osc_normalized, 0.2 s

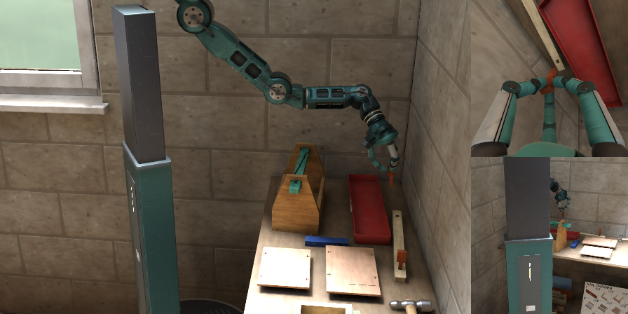R 586 -338 206, 26 -19 -95, 9 98 -17, 11, tips 0 -14 152, 13 7 152, -11 7 152. Base. Camera -469 -1661 921, 34 86 -38, 93 -38 -1

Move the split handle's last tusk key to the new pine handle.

[0.000, 0.000, 0.000, 0.000, 0.000, 0.000, 1.00, 0.000, 0.000, 0.000, 0.000, 0.000, 0.000, 0.001, -0.007, 0.005, 0.191, 0.000, 0.002]
